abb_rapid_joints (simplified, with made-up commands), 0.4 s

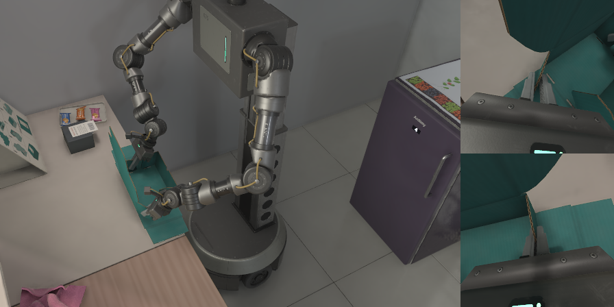R joints 49 19 -116 87 -12 -66 129, 457 -125 35, 58 -4 -81, -7 -100 0, 2. L joints 17 26 -43 77 -30 -18 26, 506 141 48, 43 -54 -73, -78 -62 0, 12. Torso joints 908. Base. Camera 854 1274 1457, -39 -61 -69, -86 51 3
T_ROB_R: MoveAbsJ [48.6,18.9,-115.7,87.0,-12.0,-66.3,128.6], v10, fine, tool0;
T_ROB_R: g_MoveTo 2.0;
T_ROB_L: MoveAbsJ [16.6,26.3,-43.0,76.8,-30.5,-18.4,26.0], v10, fine, tool0;
T_ROB_L: g_MoveTo 12.1;
Set_torso [908.5];
Set_base [0.0,0.0,0.0];

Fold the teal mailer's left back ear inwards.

T_ROB_R: MoveAbsJ [48.0,18.9,-114.4,85.6,-13.6,-63.8,128.4], v20, fine, tool0;
T_ROB_R: g_MoveTo 0.0;
T_ROB_L: MoveAbsJ [11.9,22.0,-41.8,85.0,-21.3,-39.5,33.5], v100, fine, tool0;
T_ROB_L: g_MoveTo 12.0;
